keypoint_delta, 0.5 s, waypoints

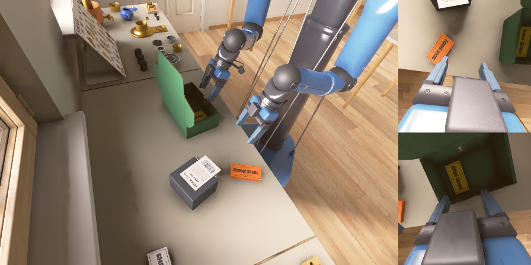R 61 580 707, -35 93 -13, -35 0 93, 76. L 193 580 503, -35 93 -14, -36 0 93, 75. Base. Camera 710, 4 76 64, 100 -5 0

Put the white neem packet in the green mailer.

R500500499499501500499500500 L500500499500501501500501501 B500605343
